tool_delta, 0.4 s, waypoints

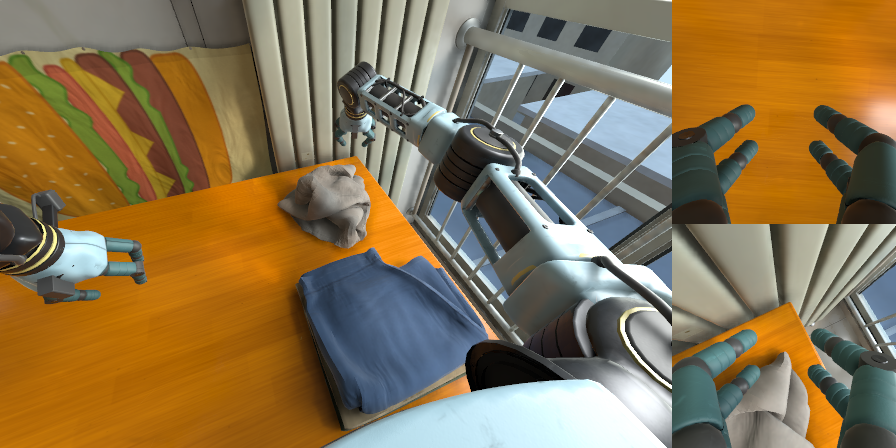R 56 385 692, 4 84 54, 100 0 -8, 45, tips 19 -31 131, 19 31 131, -19 30 131, -19 -31 131. L -354 354 206, -14 94 31, 91 0 42, 49, tips 19 33 131, 19 -33 131, -19 -33 132, -19 32 132. Base. Head -25 48. Camera 516, 0 75 67, 100 0 0

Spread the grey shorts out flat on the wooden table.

R493499514499503504504t500497500i500502499m500503500r500498500 L500501500500500500501t500500500i500501500m500500500r500500500 B500500500 E500500
